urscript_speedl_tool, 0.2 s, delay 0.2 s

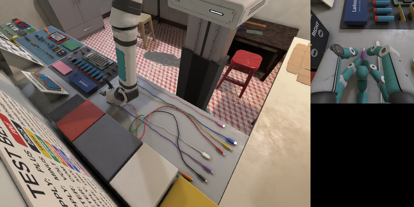R -280 634 530, -60 64 47, 77 62 14, 23, tips 0 -29 146, 28 -9 147, 1 9 146, 12 -17 93, -6 -4 146. Base. Camera 669, -2 80 60, 100 3 0

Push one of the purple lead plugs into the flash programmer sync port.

speedl(in_tool([0.000, 0.000, 0.000, 0.00, 0.00, 0.00]), a=5)
rq_move(219)
set_thumb([0.000, 0.000, 0.000])
set_index([0.000, 0.000, 0.000])
set_middle([0.000, 0.000, 0.000])
set_ring([0.000, 0.000, 0.000])
set_little([-0.011, 0.006, 0.005])
set_base([0.000, 0.000, 0.00])
